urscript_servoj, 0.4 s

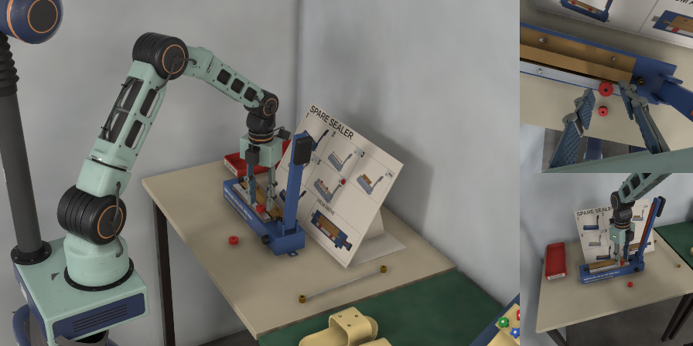R joints -25 35 -10 96 7 50 165, 528 157 905, 0 0 -100, 45 -89 0, 45. Torso joints 332. Camera -348 -1347 1979, 44 75 -50, 87 -50 0
servoj([-0.4313, 0.6064, -0.1718, 1.6709, 0.1291, 0.8721, 2.8854])
rq_move(173)
set_torso([0.332])

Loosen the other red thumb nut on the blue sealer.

servoj([-0.4745, 0.6271, -0.2278, 1.6825, 0.1780, 0.8472, 2.8670])
